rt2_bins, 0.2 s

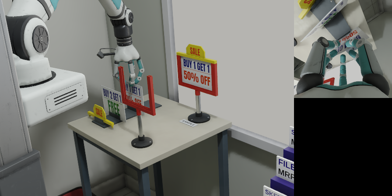R 650 212 133, 0 -1 -100, 98 -20 0, 35, tips 0 -26 146, 24 -8 147, 15 20 146, -15 20 147, -24 -8 147. Base. Camera -573 -978 707, 69 63 -36, 64 -76 -9

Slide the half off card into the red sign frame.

0 127 128 118 128 128 128 212 128 130 128 126 129 128 126 126 128 130 126 128 130 129 128 128 128 128
